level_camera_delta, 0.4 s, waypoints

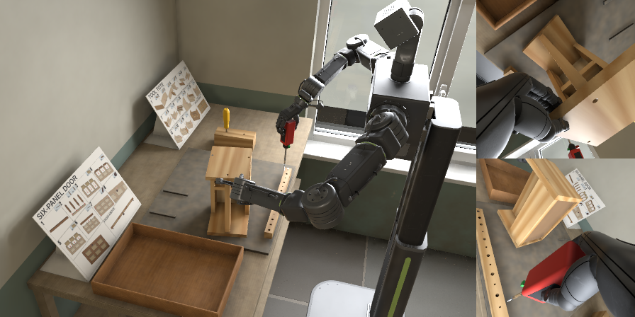R 216 1033 1620, -2 100 -6, -92 -4 -38, 36, tips 9 15 104, 15 62 105, 4 65 105, -12 56 102, -24 60 92. L 28 1029 1304, 8 0 100, 0 -100 0, 9, tips 13 -27 104, 20 -49 106, 6 -49 105, -9 -36 47, -18 -35 42. Base. Camera 2134, 1 58 81, 100 -2 0

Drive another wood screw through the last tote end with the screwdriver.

R473333491500498500485t507547476i502471489m501482494r502500500l500500500 L500500500500500500491t508454466i493533479m497526483r500500500l501500500 B500500500
